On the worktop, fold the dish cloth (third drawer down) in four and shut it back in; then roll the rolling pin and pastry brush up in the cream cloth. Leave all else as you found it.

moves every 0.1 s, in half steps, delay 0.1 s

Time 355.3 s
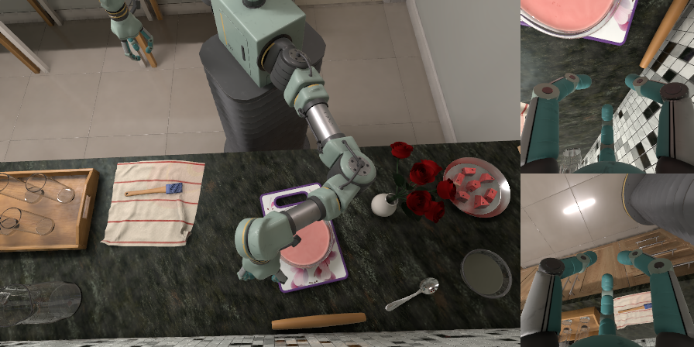C569 R384696444500600500569500428033t500475647i521512646m478513647e367652511 L494702259501598479582487445054t500536646i530483646m470483646e547663313

L614558429486486503500
L615560432486486503500
L613560433487486501500
L607554437488486502500
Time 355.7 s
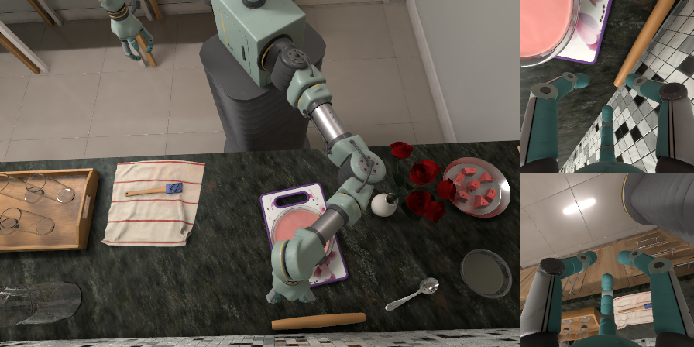C569 R384696444500600500569500428033t500475647i521512646m478513647e367652511 L511711246501596473587485452056t500536647i531482647m469482646e555668316

L595548445490488503500
L573536458491492501500
L552524473493494502500
L529512486
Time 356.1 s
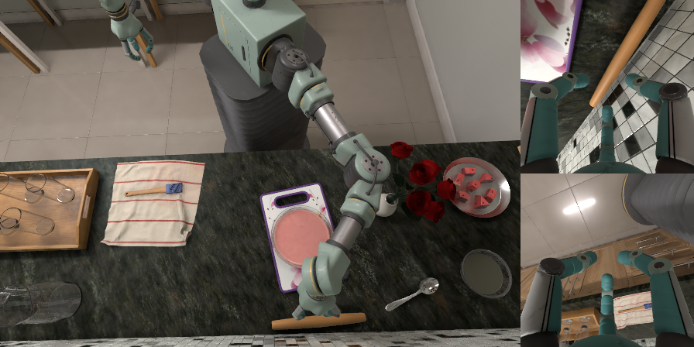C569 R384696444500600500569500428033t500475647i521512646m478513647e367652511 L527719236502595468590484459056t500536647i531482647m469482646e558670318

hold
hold
hold
hold
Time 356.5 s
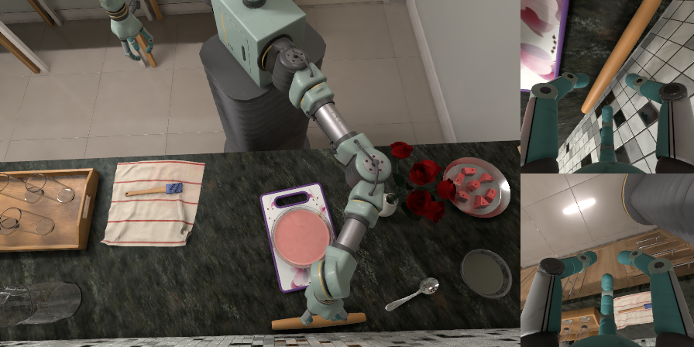C569 R384696444500600500569500428033t500475647i521512646m478513647e367652511 L530721234502594466590484461056t500536647i531482647m469482646e559671318

hold
hold
L499494504
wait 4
L503502499
L507510492503502499500
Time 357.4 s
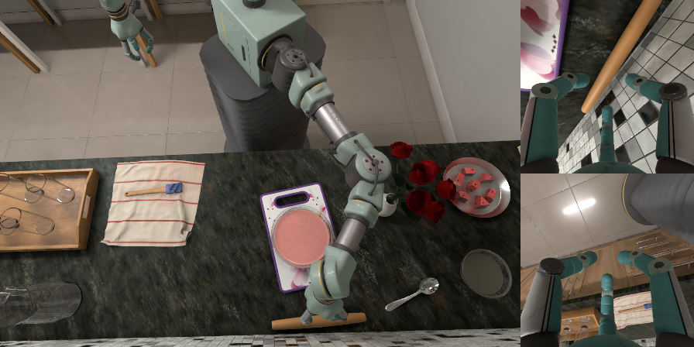C569 R384696444500600500569500428033t500475647i521512646m478513647e367652511 L530721234502594466590484461056t500536647i531482647m469482646e559670318

L514526480504504500500
L521540468508504501500
L526550461509506499500
L526552461509506499500
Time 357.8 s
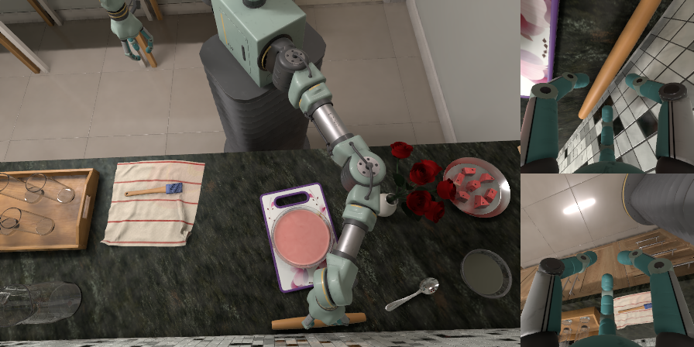C569 R384696444500600500569500428033t500475647i521512646m478513647e367652511 L532726231502595469590485458056t500536647i531482647m469482646e556670317

L520548471
L514542482
L507538492
L505534498500500500500
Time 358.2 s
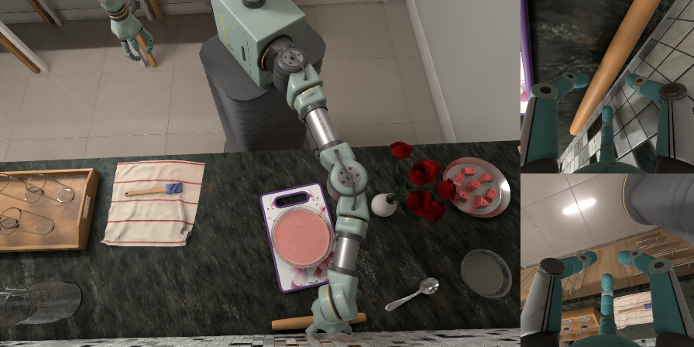C569 R384696444500600500569500428033t500475647i521512646m478513647e367652511 L535734226501596472589486456056t500536647i531482647m469482646e546671312

L502528501
L501520503
L499512504502500501500
L499504508
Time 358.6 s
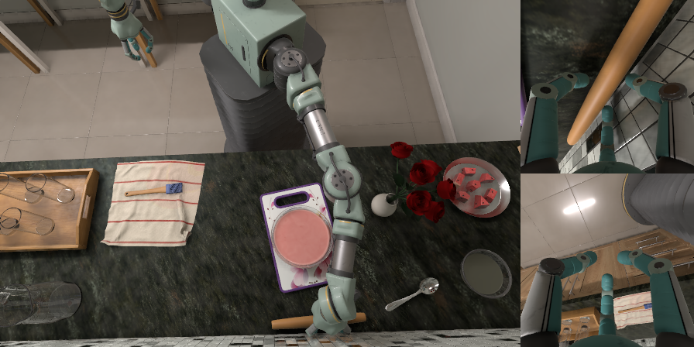C569 R384696444500600500569500428033t500475647i521512646m478513647e367652511 L535739225501596472589486456056t500536647i531482647m469482646e543674311

L498500516506498500500
L494500526510496502500
L492502531514494501500
L490502535514494501500
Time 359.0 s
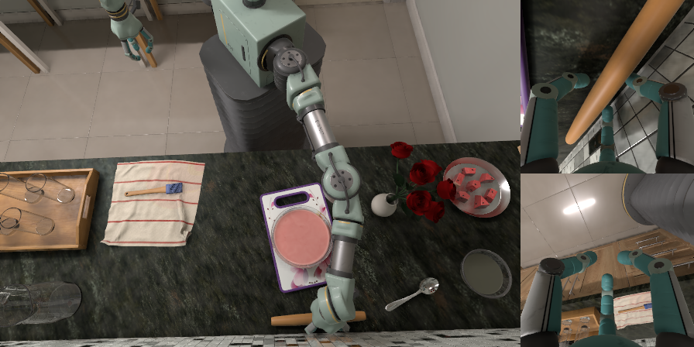C569 R384696444500600500569500428033t500475647i521512646m478513647e367652511 L535740227501597476589488456056t500536647i531482647m468482646e543674311

L488502536517496500500
L489502534517496500500
L491500529514498501500
L493500523i502498500
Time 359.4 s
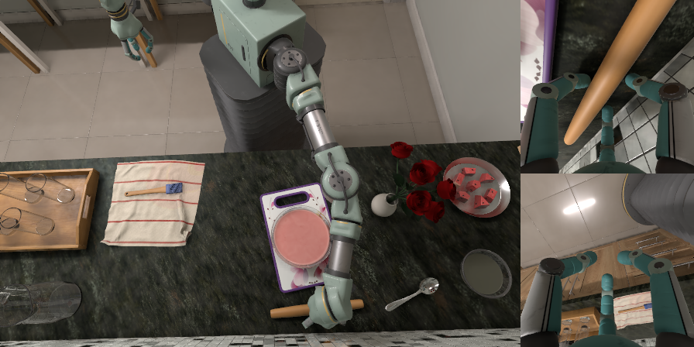C569 R384696444500600500569500428033t500475647i521512646m478513647e367652511 L533741232501599485590493458055t500536647i530483646m468482646e542674311

hold
L498498510502500501500i503498501
Li503498501
hold
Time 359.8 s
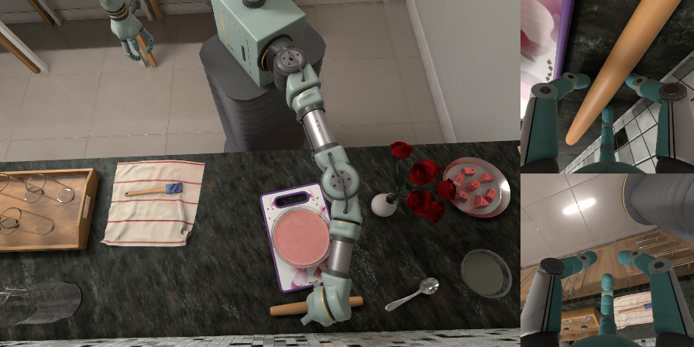C569 R384696444500600500569500428033t500475647i521512646m478513647e367652511 L532741234500599488590494458056t500536647i530483646m468482646e542673311

Li503498501
hold
hold
hold
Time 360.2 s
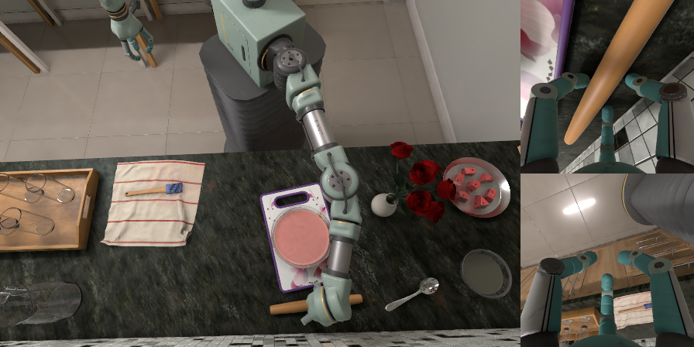C569 R384696444500600500569500428033t500475647i521512646m478513647e367652511 L532741234500599488590494458056t500536647i531482646m468482646e542674311

hold
Li503497501
Lt500494500i497501501m504502500
Li496502500
L501496503t500494499m504502500
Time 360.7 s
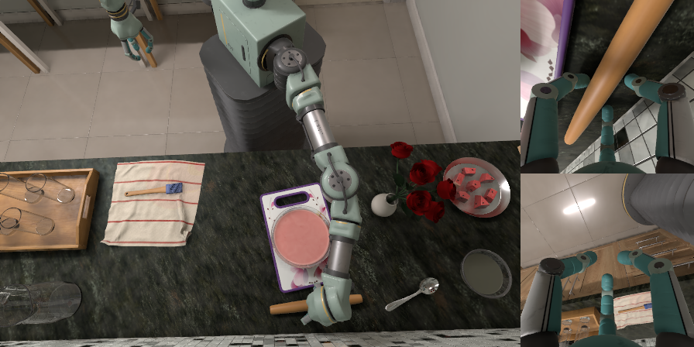C569 R384696444500600500569500428033t500475647i521512646m478513647e367652511 L532741234500599488590495458052t500533647i530483647m470483646e542674311

Lt500494500i495503500m504502500
L501496503t500495500m504502500
Lt500495500i496502500m504502500
Lt500495500i499500500m504502500
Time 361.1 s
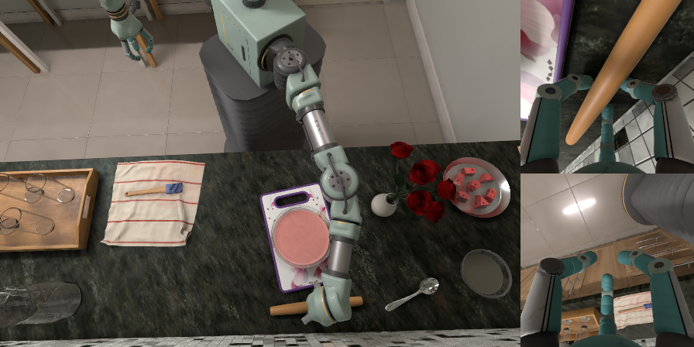C569 R384696444500600500569500428033t500475647i521512646m478513647e367652511 L532741234500599488590495458042t500527647i526485647m474486646e542674311

Lt500499500i500500499m504502500
Lm505502500
Lm505502500
Li500500501m505502500
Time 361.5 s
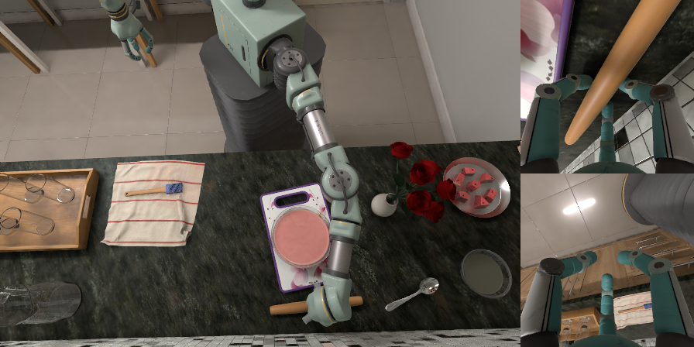C569 R384696444500600500569500428033t500475647i521512646m478513647e367652511 L532741234500599488590494458039t500525647i527484646m478488647e542673311

Lt500498499i499501500m502501499
L500498504t500491497i491505497m510505495
Lt500486494i483510493m517509491
Lt500484493i478512490m519510489
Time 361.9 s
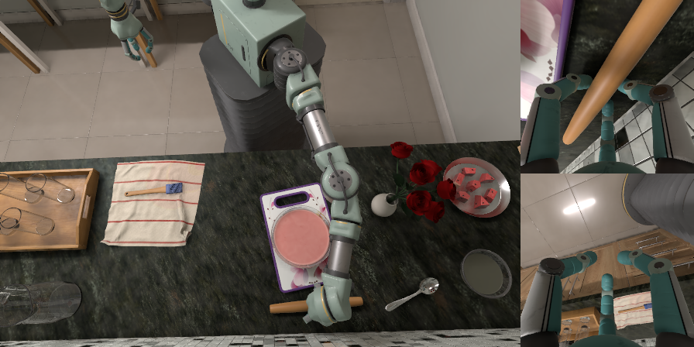C569 R384696444500600500569500428033t500475647i521512646m478513647e367652511 L532741234500599488590495458033t500521646i527485646m482491645e542673311

L501496503t500488495i478513490m516506493
Li476514489m512500496
Lt500495498i478514490m509495499
Li479513490m509493499
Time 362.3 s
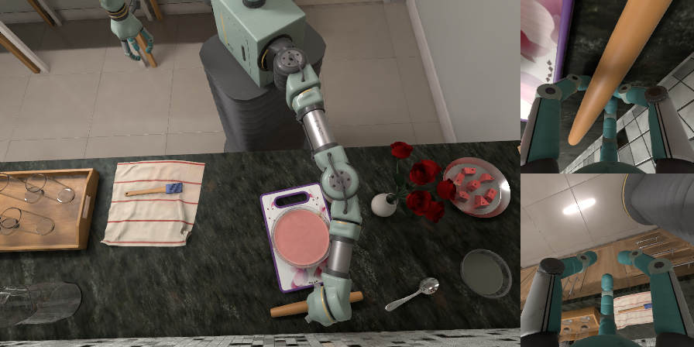C569 R384696444500600500569500428033t500475647i521512646m478513647e367652511 L532741234500599488590494458020t500513643i526485646m489500641e542674311

Li479514490m510492498
Lm510492498
Li480514490m510491498
Li475516487m510491498
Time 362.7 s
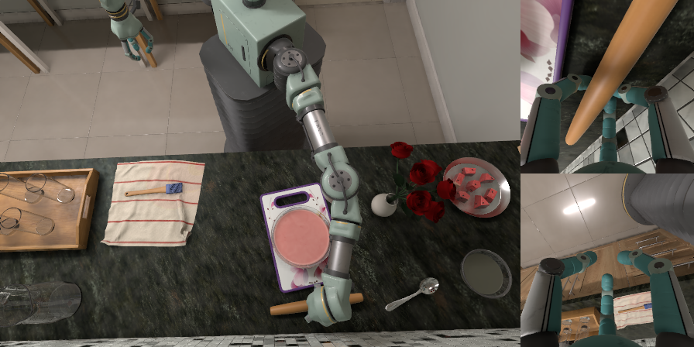C569 R384696444500600500569500428033t500475647i521512646m478513647e367652511 L532741234500599488590494458012t500511642i519490644m492495641e542674311

Lt500494498i491504497m507509495
L500492504t500495499i497499501m504511496
L500488506t500496500i499498503m503509498
L500480506t500499501i501497503m501504500
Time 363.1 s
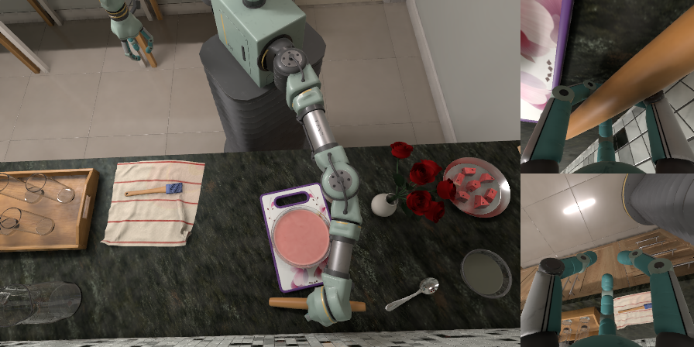C569 R384696444500600500569500428033t500475647i521512646m478513647e367652511 L532741234500599488590494458000t500508642i508498639m496495640e542674311

L501470509t500500501i502496503m499502501
L501458513t500499501i500498502m500502501
L500448515
L500444517t500496499i497501499m503503499
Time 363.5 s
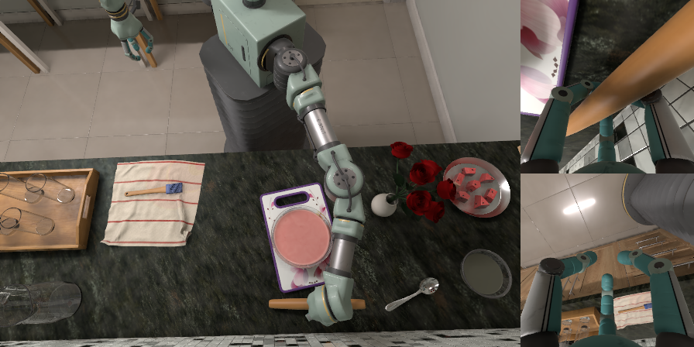C569 R384696444500600500569500428033t500475647i521512646m478513647e367652511 L532737235500599488590494458003t500509644i511494643m495496642e544672312

L500448517t500495498i495503497m505504497
L499458514t500492496i492505495m508506495
L500472511t500491496i490505495m510507494
Lt500490495i489505494m511509492
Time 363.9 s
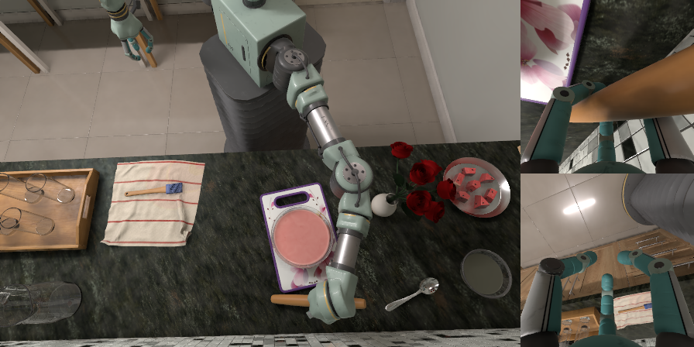C569 R384696444500600500569500428033t500475647i521512646m478513647e367652511 L532730237500599488590494458000t500507644i509496642m497496643e548670313

Lt500490494i489505493m512509491
Lt500489494i488506493m513510491
hold
L500498504
L499502504500502500500
L499510502502504501500m513510490
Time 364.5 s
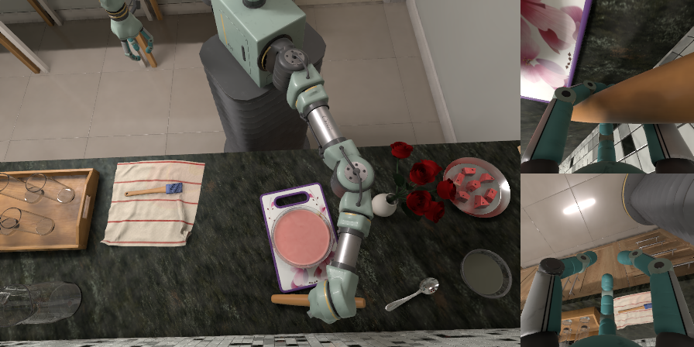C569 R384696444500600500569500428033t500475647i521512646m478513647e367652511 L532729237500599488590494458000t500506644i509497642m497496643e549670313

L497520501503506499500
L496530499504508500500
L496536499504508500500
L494538498504510500500
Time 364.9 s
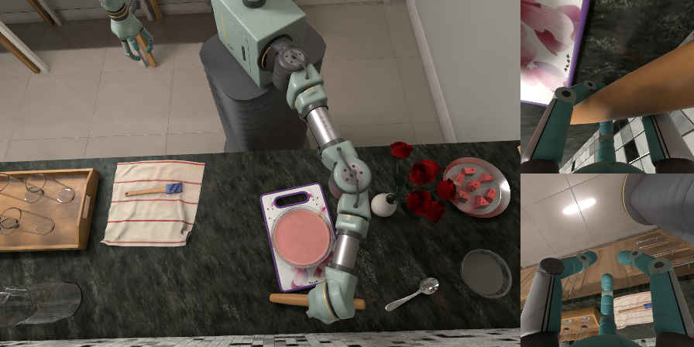C569 R384696444500600500569500428033t500475647i521512646m478513647e367652511 L532732237500599489589495455000t500506644i509497642m497496643e547670313

L496536500504510500500
L496532500504508500500
L497524501503506499500
L499516502502504501500t500492495i491504494m510508492
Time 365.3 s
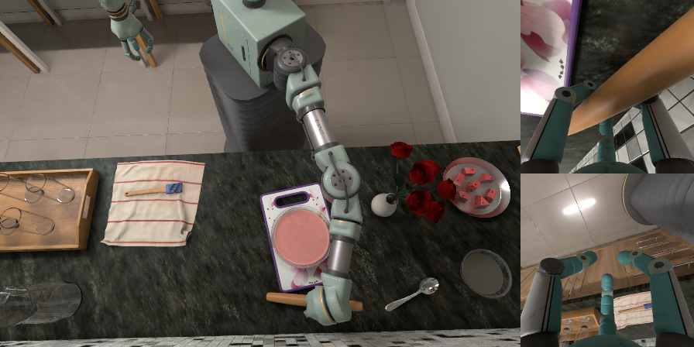C569 R384696444500600500569500428033t500475647i521512646m478513647e367652511 L531739236500600492587496451000t500506644i508497642m497496643e541673311

Lt500507500i503497500m495499499
Lt500520502i518488504m478490503
Lt500524502i522486504m474487503
Lt500522502i521487503m477488503
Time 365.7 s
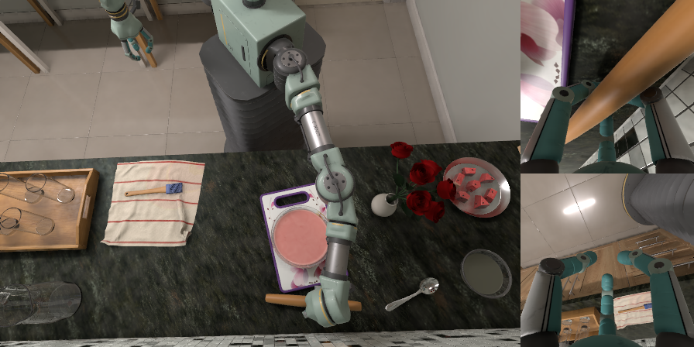C569 R384696444500600500569500428033t500475647i521512646m478513647e367652511 L531741236500600493586497449010t500514644i513493643m491494643e539674310

Li515491501m486491501
Li507496500
Li500499500m498498500
Li497502500
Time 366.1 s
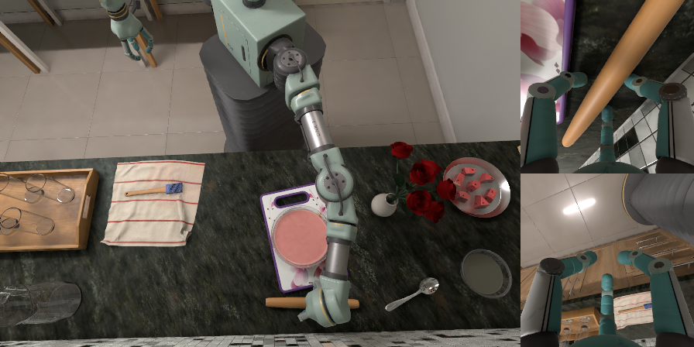C569 R384696444500600500569500428033t500475647i521512646m478513647e367652511 L531741236500600493586497449059t500535646i535480647m468482646e539674310

Lm501501500
hold
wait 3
L496496505t500499500i499501500
L494496504t500496499i494503499m505503499
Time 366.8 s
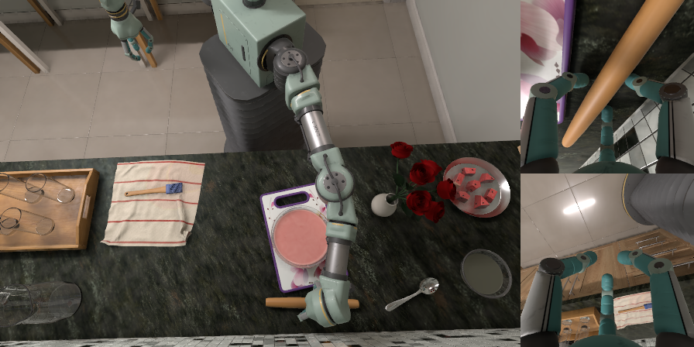C569 R384696444500600500569500428033t500475647i521512646m478513647e367652511 L531741236500600493586497449056t500536646i532482647m469482646e539674310

L488496504500502500500t500497500i497501500m502501500
L483496504i497502500m503502500
L483496506t500494499i492504498m507504498
L485496505t500499500i498501500m502501500
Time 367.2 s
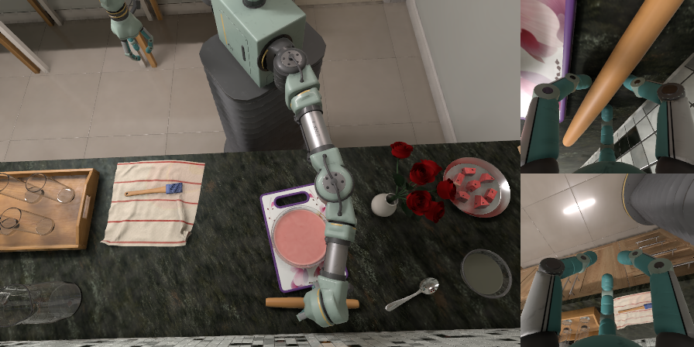C569 R384696444500600500569500428033t500475647i521512646m478513647e367652511 L529741236500600493586497449050t500533646i528484646m471483646e538674310

Li501499501m499499501
L496496505t500503501i503498501
hold
Lt500496500i496502500m503502500
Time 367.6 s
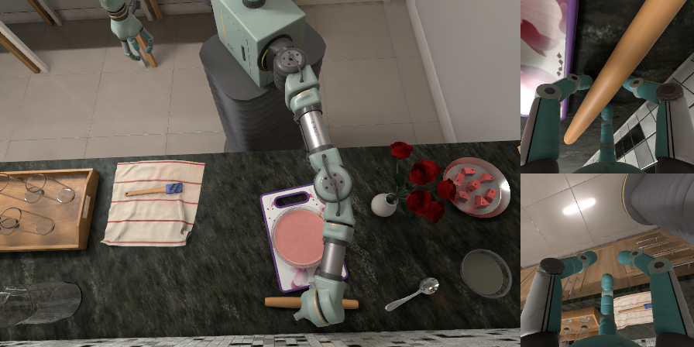C569 R384696444500600500569500428033t500475647i521512646m478513647e367652511 L527741236500600493586497448047t500532646i527484647m473484646e538674310

Lt500495500m504503500
Lt500495500i495503500m504503500
Lt500499499i497502498m502501499
Lt500495498i492505496m507503497
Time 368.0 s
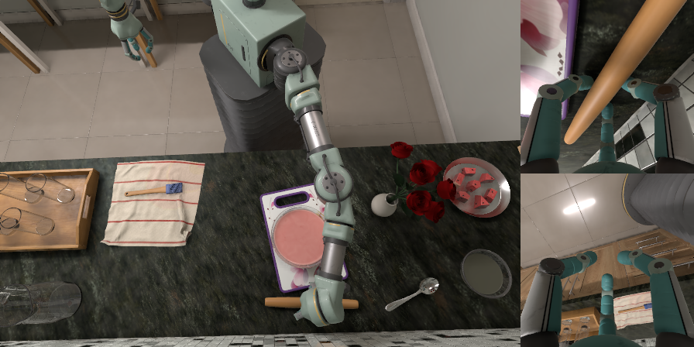C569 R384696444500600500569500428033t500475647i521512646m478513647e367652511 L527741236500600493586497448042t500528647i525485647m475486647e538674310

Lt500491496i487508494m512506495
Li486508494m512506495
Lm510503496
Lt500494499i484509494m509500498
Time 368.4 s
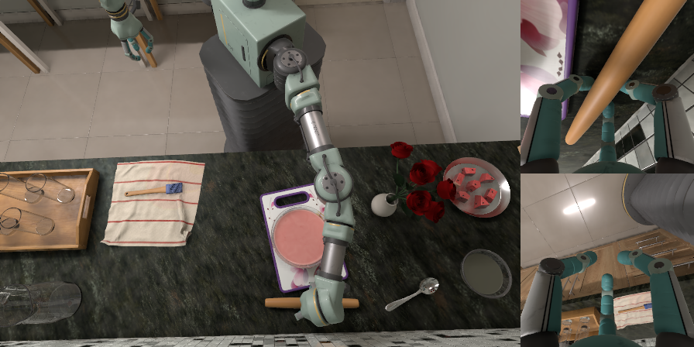C569 R384696444500600500569500428033t500475647i521512646m478513647e367652511 L527741236500600493586497448033t500524644i524486646m479491644e538674310

Lm509498498
hold
Li487509495m509498498
Lt500498499i489508496m507497499
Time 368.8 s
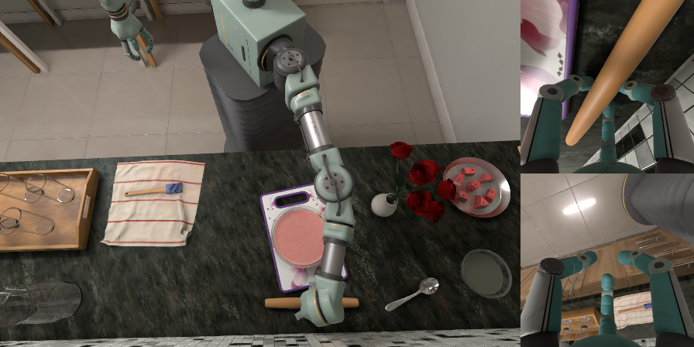C569 R384696444500600500569500428033t500475647i521512646m478513647e367652511 L527741236500600493586497448032t500522645i524486646m480491644e538674310

Lt500500499i491507497m504495500
L500492504t500501500i492506497m502495500
L500490504t500501500i492505497m501495500
L500482504i491505496m502496500
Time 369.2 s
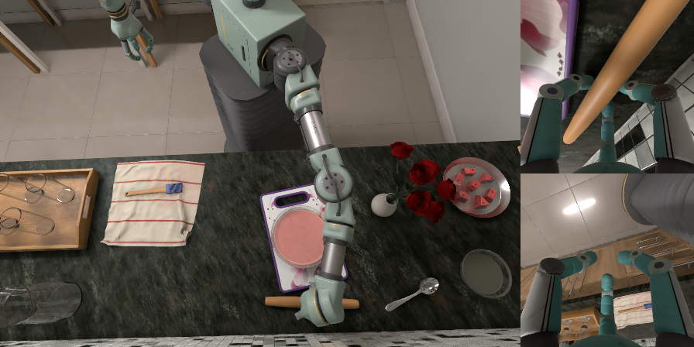C569 R384696444500600500569500428033t500475647i521512646m478513647e367652511 L527741236500600493586497448034t500523645i525486647m480489645e538674310

L500476506t500498500i488507495m505497499
L501464509t500497499i485508494m507499498
L500456511t500495499i484508494m508499498
L501450513t500496499i487507495
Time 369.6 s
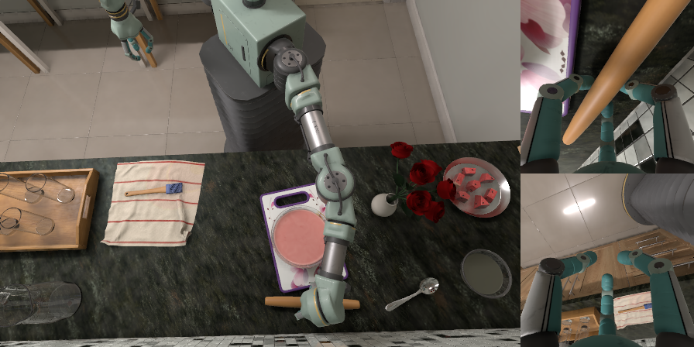C569 R384696444500600500569500428033t500475647i521512646m478513647e367652511 L527739236500600493586497448034t500524645i525487646m480488645e539673310

L501452513t500498499i488506495m506498498
L501460513i489506496m505497499
L500470511t501500500i490505497m503497500
Li490505496
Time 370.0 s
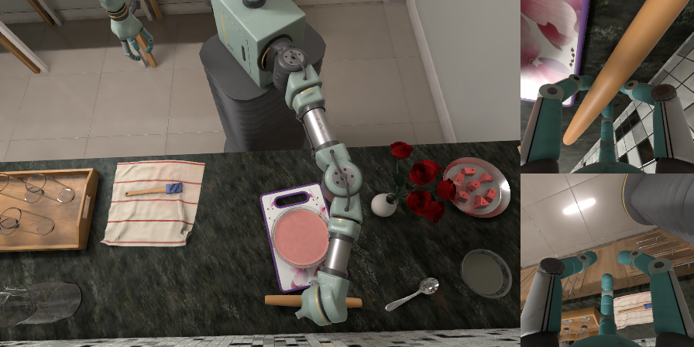C569 R384696444500600500569500428033t500475647i521512646m478513647e367652511 L527732238500600493586497448034t500523645i525486646m480488645e542670311

L500488504t501499500i489506496m505498499
Lm505498499
Li490505496m504498499
Lt501500500
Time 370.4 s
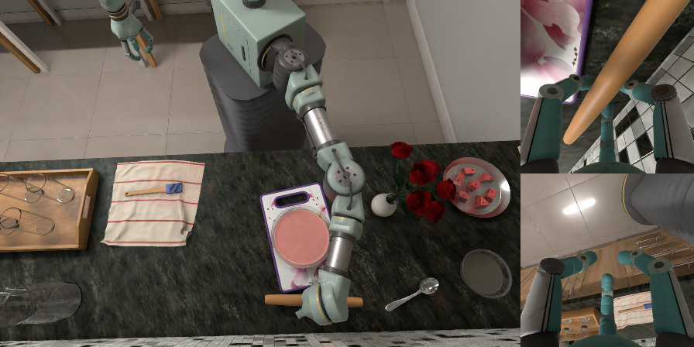C569 R384696444500600500569500428033t500475647i521512646m478513647e367652511 L527730238500600493586497448035t500524645i525486647m479488646e543669311

Li491505497m503497500
L500494506
L495492507
L489488506i491504497m503498499
L477478508i492504497
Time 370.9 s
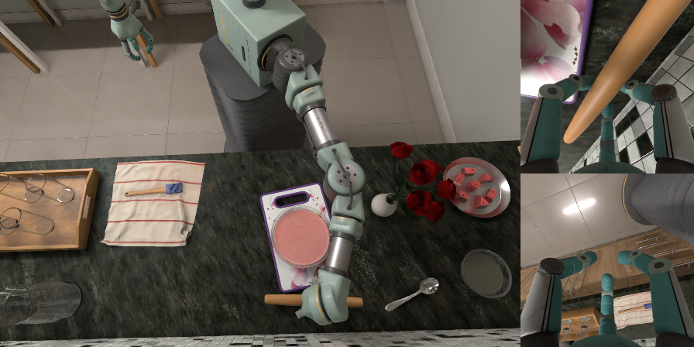C569 R384696444500600500569500428033t500475647i521512646m478513647e367652511 L527730238500600493586497448035t500524646i525486647m479488646e543669311

L464470509
L447458514
L436450515i491505497
L426444518i490505496m504498499
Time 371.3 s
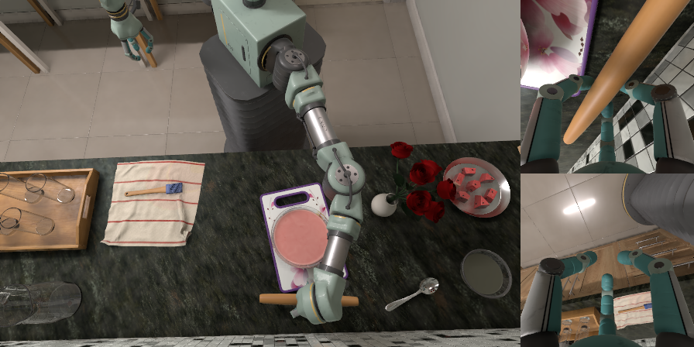C569 R384696444500600500569500428033t500475647i521512646m478513647e367652511 L523727239500600493586497448035t500524646i525486647m479488646e543668311

L419444520
L409448524
L401454527
L390464534
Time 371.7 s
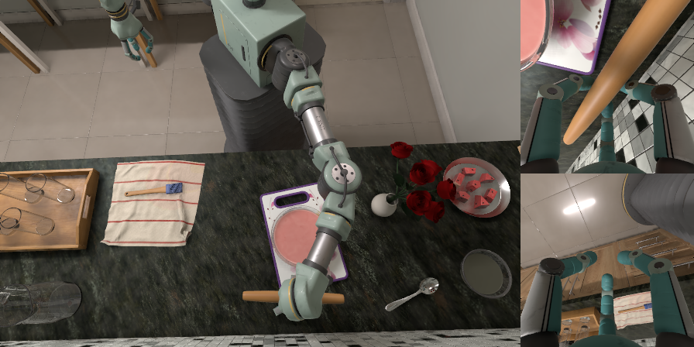C569 R384696444500600500569500428033t500475647i521512646m478513647e367652511 L510719241500600493586497448035t500524646i525486646m479488645e539665310

L379472538
L369480543
L363486547
L358490549
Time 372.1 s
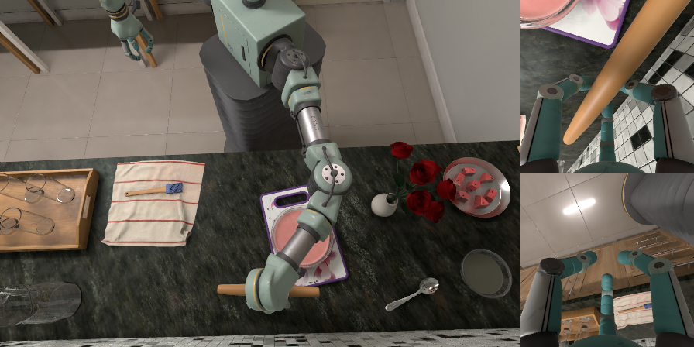C569 R384696444500600500569500428033t500475647i521512646m478513647e367652511 L492715246500600493586497448035t500524646i525486646m479488645e532663309

L355492550
L355494550
L357494551
L360496554
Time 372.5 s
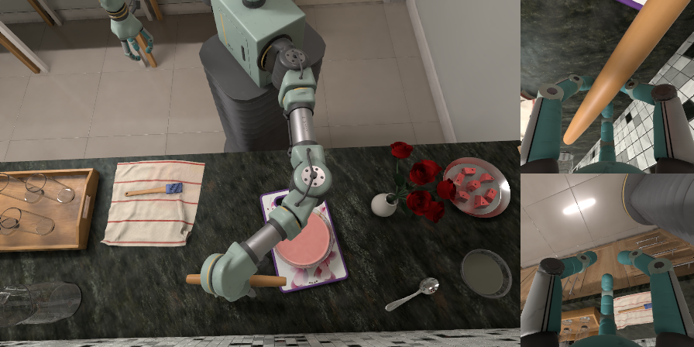C569 R384696444500600500569500428033t500475647i521512646m478513647e367652511 L470714253500600493586496448035t500524646i525486646m479488645e520662307

L363496558e395492505
L370502567e404494509
L377506578
L388514591500498500500
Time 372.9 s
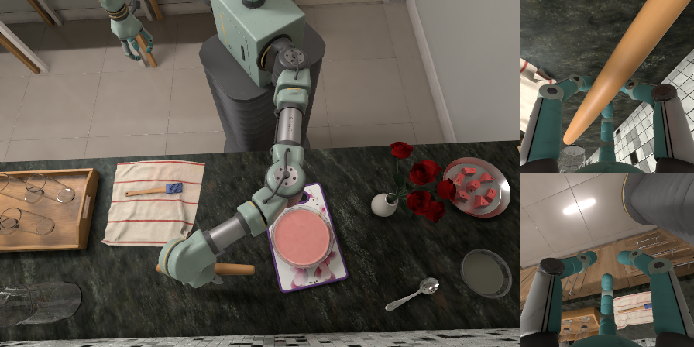C569 R384696444500600500569500428033t500475647i521512646m478513647e367652511 L448714261500600493586497448035t500524646i525486646m479488645e505661308

L397520603
L404524611499496502500
L409526616499496502500
L410526619
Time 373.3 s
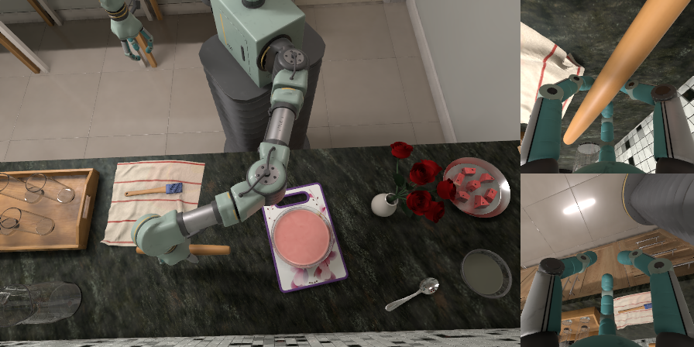C569 R384696444500600500569500428033t500475647i521512646m478513647e367652511 L431717275500600493586496449035t500524646i525486646m479488645e496662309

L410526619500496500500
L410528619502496501500
L410528619502494501500t500499499
L414530614
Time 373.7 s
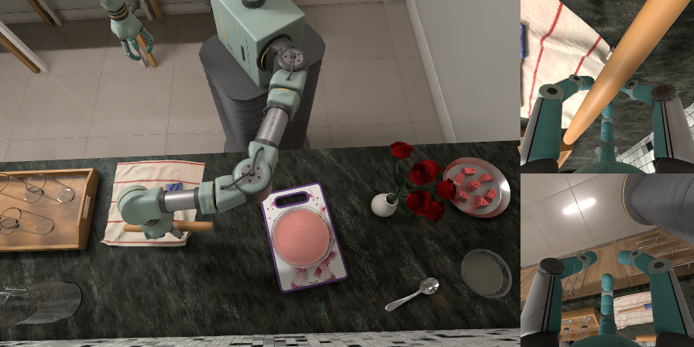C569 R384696445500600500569500428033t500475647i521512646m478513647e367652511 L417722293500600493587496451035t500524646i525486646m479488645e486665311

L417530607499496502500i490506496
L429532592t501497499i485508493m507499498
L441534578500498500500t501496499i483509492m508500497
L458538557m509500497
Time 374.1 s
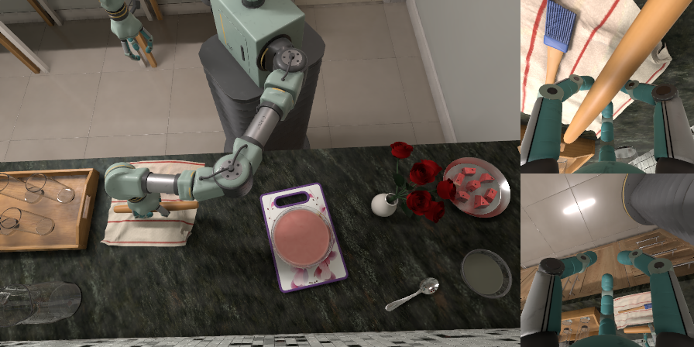C569 R384696445500600500569500428033t500475647i521512646m478513647e367652511 L403727310500600493588497453035t500524645i524486646m479488645e474668316

L472542538t501496499i486508494
L482542523t501496499m509499498
L490542515t501496499
L494536510t501497499i486507494m508498498
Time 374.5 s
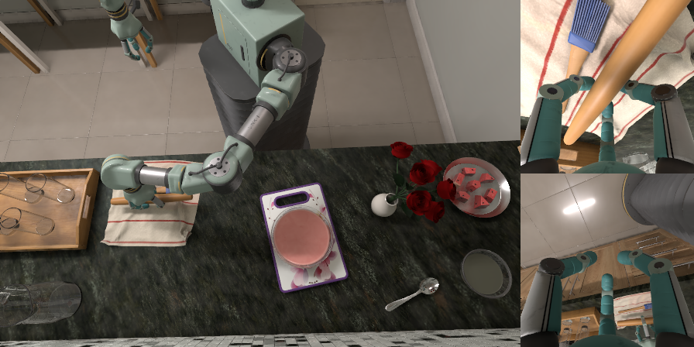C569 R384696445500600500569500428033t500475647i521512646m478513647e367652511 L397734318501600493589496454034t500524645i524487646m480489645e468673319

L496532509
L498522506t501498499i488506495m506497498
L499514504m506498499
Lt501499500i489506496m505498499
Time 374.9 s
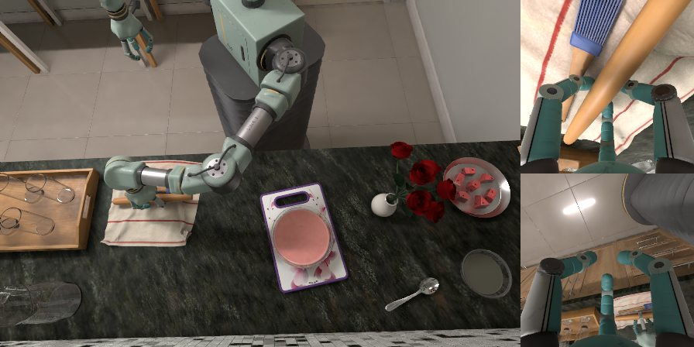C569 R384696445500600500569500428033t500475647i521512646m478513647e367652511 L396739319500600493589496454034t500524645i524486646m480488645e466676320

Lt501498499i487507495m507498498
hold
L504498501t501497499
Lt501497499
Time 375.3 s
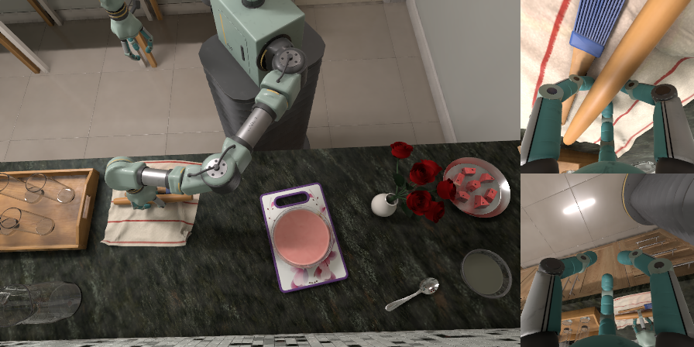C569 R384696445500600500569500428033t500475647i521512646m478513647e367652511 L395741319500600493589497454034t500524645i524486646m480488645e466677321

Li485508494m508498498
Lt501497499i486508494
Lt501497499
Lt501497499
L505498498t501497499i486507494m507498498
Lt501497499
hold
Lt500494498i487507496m508505497
